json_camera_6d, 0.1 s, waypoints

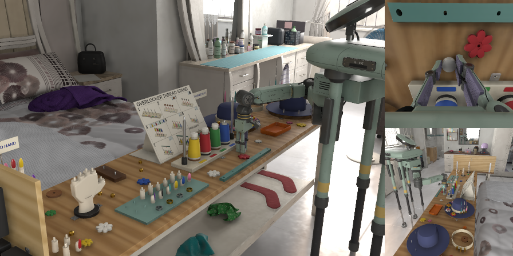R 242 96 2099, 0 95 32, -59 26 -77, 30. Base. Camera 786, 0 -95 -32
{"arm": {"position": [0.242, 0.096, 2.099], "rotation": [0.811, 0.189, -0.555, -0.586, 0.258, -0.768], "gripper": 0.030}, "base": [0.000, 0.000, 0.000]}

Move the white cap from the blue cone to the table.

{"arm": {"position": [0.242, 0.095, 2.099], "rotation": [0.810, 0.187, -0.556, -0.587, 0.264, -0.765], "gripper": 0.040}, "base": [0.000, 0.000, 0.000]}
